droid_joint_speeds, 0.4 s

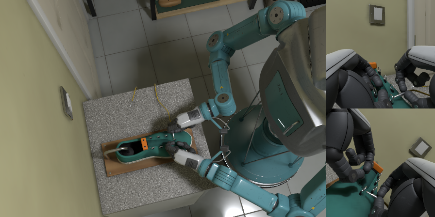R joints 38 20 -62 117 -32 -80 69, 530 -56 77, 63 2 -78, 78 -6 63, 0, tips 18 38 106, 19 52 109, 7 44 64. L joints 36 25 -42 103 47 -28 34, 535 -14 91, 14 -79 -59, -87 19 -46, 1, tips 18 -35 106, 18 -58 108, 6 -43 74. Torso joints 302. Base. Camera 656 273 1400, -9 -30 -95, -94 33 -2

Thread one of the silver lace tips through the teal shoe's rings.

[0.00, -0.08, 0.06, -0.03, 0.09, -0.04, 0.01, 1.00, 0.000, 0.000, 0.000, 0.000, 0.000, 0.000, 0.000, 0.000, 0.000, 0.02, 0.00, -0.05, -0.05, 0.03, 0.05, -0.05, 0.99, 0.000, 0.000, 0.000, 0.000, 0.000, 0.000, 0.000, 0.000, 0.000, 0.000, 0.000, 0.000, 0.000]
